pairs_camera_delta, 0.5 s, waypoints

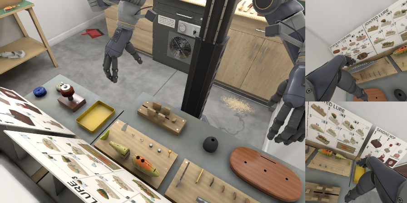R -89 -110 647, 20 66 72, -73 59 -34, 96, tips 15 -12 123, 21 106 124, 4 106 125, -13 107 122, -28 104 102. L 299 41 462, -9 68 72, 36 -65 66, 96, tips 15 12 123, 21 -106 124, 4 -106 125, -13 -107 122, -28 -104 102. Base. Camera 1569, 2 -66 -75

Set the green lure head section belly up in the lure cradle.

R: position x=+12 y=+23 z=+5 rotation rx=-7.4 ry=+2.8 rz=-17.9 | L: position x=+0 y=+0 z=+0 rotation rx=-0.1 ry=+0.0 rz=+0.0 | base forward=+0 left=+0 turn_left=+0.0
